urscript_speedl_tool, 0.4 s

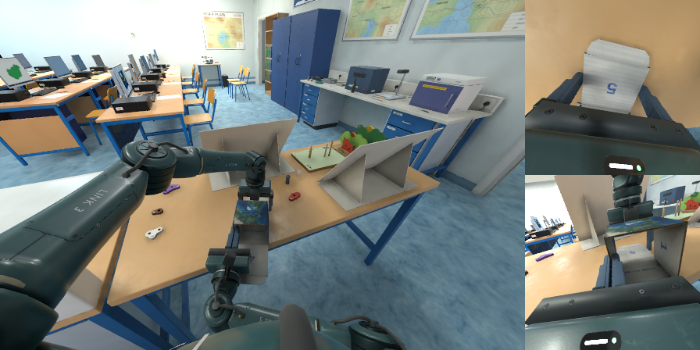R -85 465 336, 4 -1 100, 100 -4 -4, 2. L -25 510 479, 0 100 0, 100 0 -5, 99. Base. Camera 522, 0 60 80, 100 0 0

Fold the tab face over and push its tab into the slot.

speedl(in_tool([-0.001, 0.003, 0.000, 0.00, 0.00, 0.00]), a=5) # right
rq_move(254) # right
speedl(in_tool([0.000, 0.000, 0.000, 0.00, 0.00, 0.00]), a=5) # left
rq_move(0) # left
set_base([0.000, 0.000, 0.000])
